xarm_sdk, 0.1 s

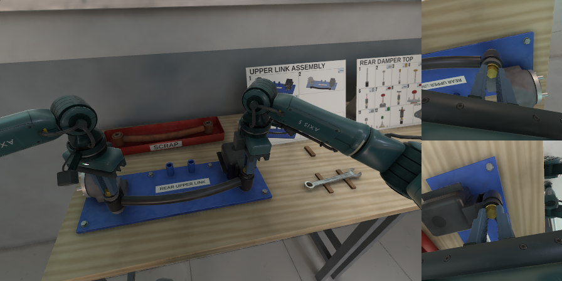R 481 -197 127, 0 0 -100, -100 5 0, 16. L 480 164 126, 0 1 -100, 41 91 1, 16. Base. Head -11 39. Camera 113 -17 537, 76 -15 -63, -20 -98 0
right.set_servo_cartesian([480.8, -196.7, 126.6, -179.8, -0.2, -92.7])
right.set_gripper_position(124)
left.set_servo_cartesian([479.7, 163.8, 126.2, 179.5, -0.3, 155.7])
left.set_gripper_position(124)
base.move(0.0, 0.0, 0.0)
head.move(-11.5, 38.9)

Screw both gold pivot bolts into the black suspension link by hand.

right.set_servo_cartesian([479.8, -196.6, 126.7, -179.7, 0.3, -96.2])
right.set_gripper_position(0)
left.set_servo_cartesian([479.7, 163.8, 126.3, 179.5, -0.3, 152.1])
left.set_gripper_position(0)
base.move(0.1, 0.0, 0.0)
head.move(-11.4, 38.9)
